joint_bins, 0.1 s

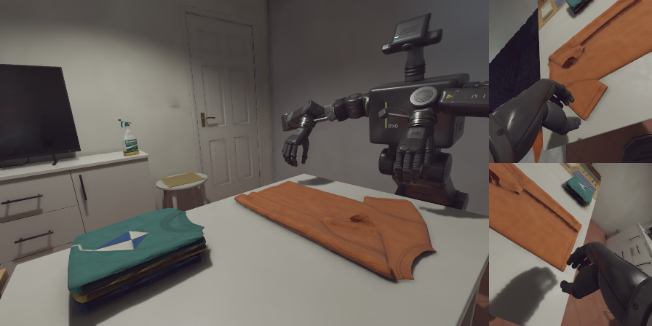R joints 75 63 -63 131 -129 84 -117, 462 -232 85, 0 0 -100, 100 0 0, 36, tips 15 22 124, 21 72 125, 4 72 125, -13 72 121, -27 74 109. L joints 94 41 -84 135 56 -100 96, 410 116 86, -8 -1 -100, -99 -12 8, 36, tips 15 -22 125, 21 -72 125, 4 -72 125, -13 -72 122, -28 -75 109. Torso joints 178. Base. Camera 1131 346 293, -56 -80 -22, -81 58 -7

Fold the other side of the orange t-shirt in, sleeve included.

127 126 127 123 125 125 126 94 128 128 128 128 128 128 128 128 128 128 128 128 128 128 128 126 131 126 129 122 134 122 94 128 128 128 128 128 128 128 128 128 128 128 128 128 128 128 128 128 128 128
